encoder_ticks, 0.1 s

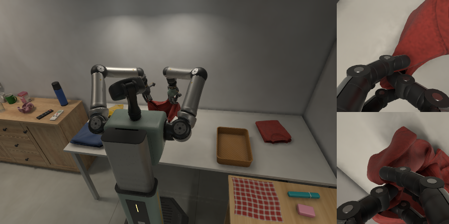R joints 127 17 -121 90 -69 26 19, 604 -112 251, 16 -3 -99, -77 63 -14, 0, tips 0 -2 143, 23 -6 141, 0 14 149, -23 -7 142. L joints 132 17 -132 92 -53 29 -155, 623 112 246, 20 -7 -98, -75 -65 -11, 0, tips 0 1 143, 23 11 141, 0 -13 150, -23 7 141. Torso joints 675. Base. Camera -712 -354 1108, 79 18 -58, 18 -98 -7
3494,2243,667,3072,1261,2345,2262,0,0,-2,143,23,-6,141,0,14,149,-23,-7,142,3552,2245,547,3099,1450,2375,284,0,0,1,143,23,11,141,0,-13,150,-23,7,141,675,0,0,2048

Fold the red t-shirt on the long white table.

3531,2263,669,3115,1259,2342,2199,0,0,15,132,23,-7,141,0,-6,140,-23,-9,141,3584,2252,558,3135,1431,2370,304,0,0,-16,132,23,11,141,0,9,140,-23,8,141,675,0,0,2048
